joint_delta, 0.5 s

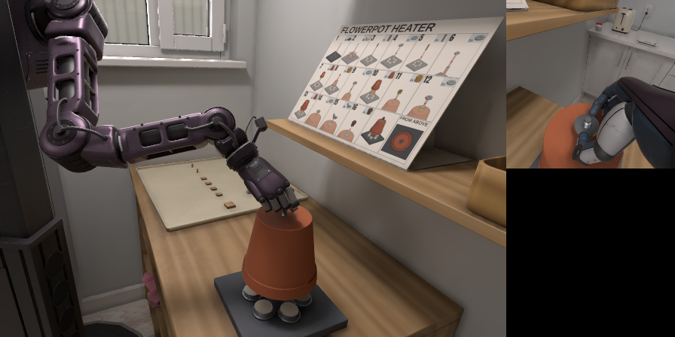R joints -44 10 89 99 16 -64 84, -119 -644 1033, 28 -44 -86, -83 -56 2, 17, tips 14 16 91, 15 53 93, 5 37 54, -9 35 49, -18 35 44. Torso joints 846. Base. Camera -659 -603 1319, 93 5 -37, 7 -100 5

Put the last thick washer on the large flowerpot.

R517491492480486534500484t499502498i501493497m500500500r500500500l500500500 B500500500
